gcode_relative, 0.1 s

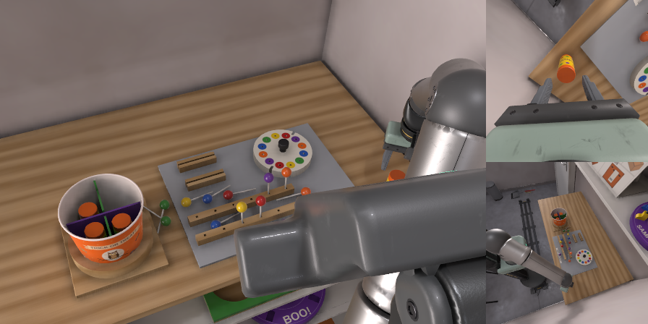R 417 -365 118, 5 -5 -100, 63 78 0, 60. Camera -118 286 944, 61 -28 -74, -39 -92 3

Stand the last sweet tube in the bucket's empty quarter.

G91 G1 X0.1 Y-0.9 Z0.1 A0.4 B0.6 C-0.1 S59.5
